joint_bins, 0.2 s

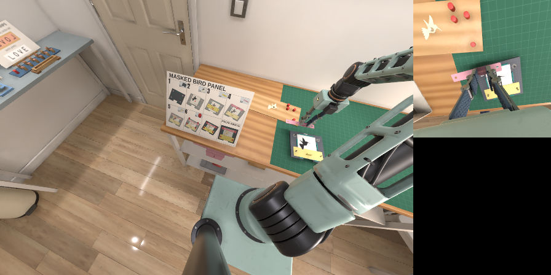R joints 36 43 22 92 -19 49 -12, 537 -188 925, 0 1 -100, 9 -100 -1, 23. Torso joints 397. Base. Head 20 62. Camera -20 157 1514, 44 16 -88, 34 -94 0

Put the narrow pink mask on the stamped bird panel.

142 130 126 126 128 128 111 32 128 128 128 128 128 128
